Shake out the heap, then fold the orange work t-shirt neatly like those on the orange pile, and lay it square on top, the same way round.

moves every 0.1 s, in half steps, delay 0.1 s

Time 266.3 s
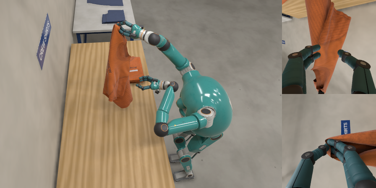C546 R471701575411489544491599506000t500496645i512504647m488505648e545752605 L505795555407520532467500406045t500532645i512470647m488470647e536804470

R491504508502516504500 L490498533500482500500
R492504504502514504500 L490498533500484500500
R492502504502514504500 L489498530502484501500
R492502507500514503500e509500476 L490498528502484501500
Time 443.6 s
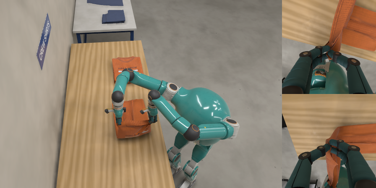C546 R474825489501600495484505599000t500495642i512509645m488508645e484787564 L525826497499600501464498593000t500505641i512495644m488494645e576784444

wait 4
B500499500
B497496500
B492489500
B485482500
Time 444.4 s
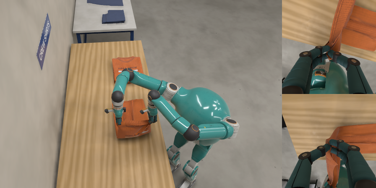C546 R474825490501600495484505599000t500495642i512509645m488508645e484787564 L525826498499600502464498593000t500505641i512495644m488494645e576784444

R498500506497500500500 B480475500
B477470500
B475468500
B474467500
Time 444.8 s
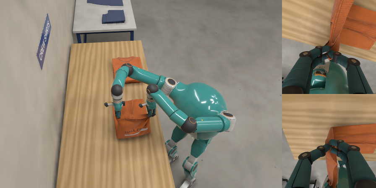C546 R471825505501600494484506599000t500495642i512509645m488508645e482787577 L522826512499600501464498593000t500505641i512495644m488494645e574784457

B475469500
R502498501 B478472500
B482477500
B487484500
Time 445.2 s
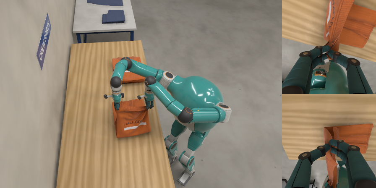C546 R469825522501600494484506598000t500495642i512509645m488508645e480787594 L520826529499600501464499593000t500505641i512495644m488494645e571784474

B493492500
hold
hold
hold
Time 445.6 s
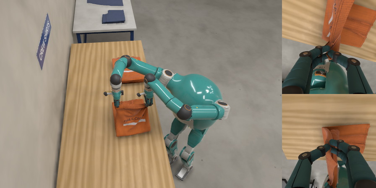C546 R468825525501600494484506598000t500495642i512509645m488508645e479787600 L519826533499600501464499593000t500505641i512495644m488494645e570784480

hold
hold
hold
hold
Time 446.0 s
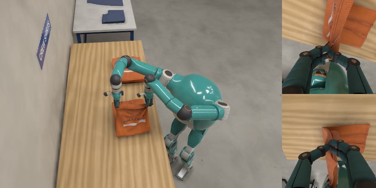C546 R468825525501600494484506599000t500495642i512509645m488508645e479787600 L519826533499600501464498593000t500505641i512495644m488494645e570784479

hold
hold
hold
hold
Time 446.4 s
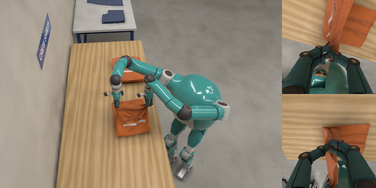C546 R468825525501600494484506599000t500495642i512509645m488508645e479787600 L519826533499600501464498593000t500505641i512495644m488494645e570784479

hold
hold
hold
hold
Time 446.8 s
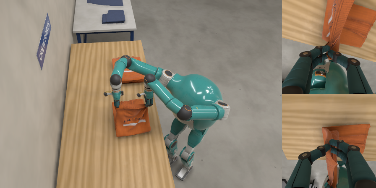C546 R468825525501600494484506599000t500495642i512509645m488508645e479787600 L519826533499600501464498593000t500505641i512495644m488494645e570784479

hold
hold
hold
hold
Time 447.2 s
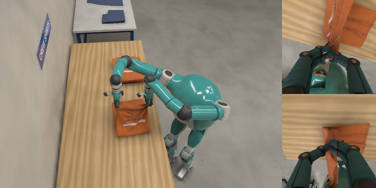C546 R468825525501600494484506599000t500495642i512509645m488508645e479787600 L519826533499600501464498593000t500505641i512495644m488494645e570784479

hold
hold
hold
hold
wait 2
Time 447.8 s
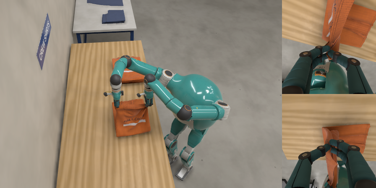C546 R468825525501600494484506599000t500495642i512509645m488508645e479787600 L519826533499600501464498593000t500505641i512495644m488494645e570784479

hold
hold
R499502504496500499500 L499502504496500499500
R499506507490500497500 L499504507491500495500e496486525
R498508512485500496500 L498506512487500494500e496474538
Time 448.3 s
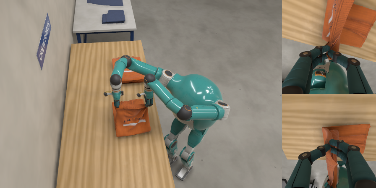C546 R468825525501600493484507598000t500495642i512509645m488508645e479787601 L519826533499600500464499593000t500505641i512495644m488494645e570784480

R499510514484500498500 L499508514484500495500e492476545
R499510514482500496500 L497508513482500494500
R499510514482500496500 L498510512483500492500
R498508512484500498500 L498508512487500494500
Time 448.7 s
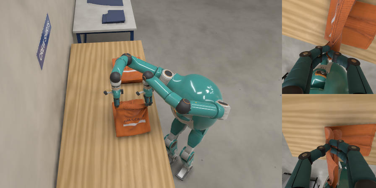C546 R468827528503598482484519597000t500496642i512509645m488508645e480789609 L519828535504599489464512593000t500505641i512495644m488494645e569780489

R498506509488500498500 L498506509488500496500e497492533
R501504506493500499500 L499502504e500490523
R500500503 Le501494508
L500500500
